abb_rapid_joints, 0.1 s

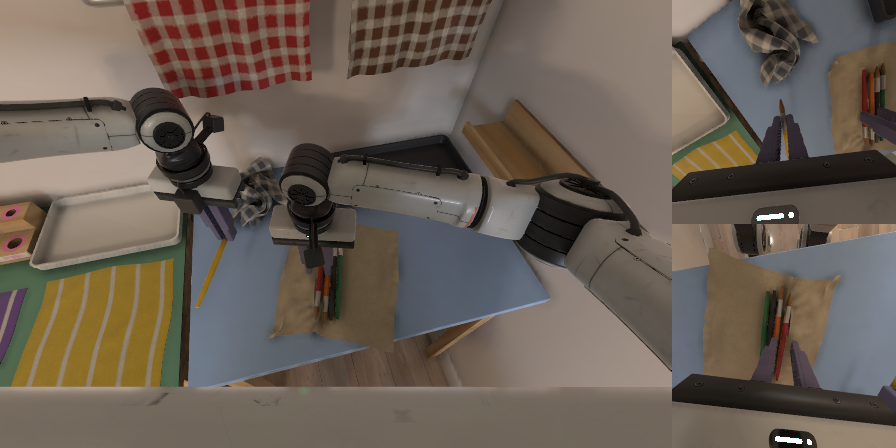R joints 63 7 -84 88 63 -92 83, 400 35 41, 0 0 -100, 6 100 0, 25. L joints 89 45 -107 101 86 -73 -131, 454 217 81, 0 0 -100, -14 -99 0, 11. Torso joints 376. Base. Head 0 56. Camera 141 0 573, 56 0 -83, 0 -100 0
T_ROB_R: MoveAbsJ [62.7,6.6,-83.6,87.7,62.9,-91.7,82.7], vmax, fine, tool0;
T_ROB_R: g_MoveTo 24.9;
T_ROB_L: MoveAbsJ [88.8,44.9,-106.9,101.3,85.5,-72.9,-130.8], vmax, fine, tool0;
T_ROB_L: g_MoveTo 10.9;
Set_torso [376.5];
Set_base [0.0,0.0,0.0];
Set_head [0.0,55.9];

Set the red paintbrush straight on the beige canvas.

T_ROB_R: MoveAbsJ [62.5,5.4,-84.4,90.9,62.2,-92.9,87.0], vmax, fine, tool0;
T_ROB_L: MoveAbsJ [88.3,43.3,-106.7,100.3,85.4,-72.8,-130.1], vmax, fine, tool0;
T_ROB_L: g_MoveTo 5.7;
Set_base [-0.1,0.0,0.0];
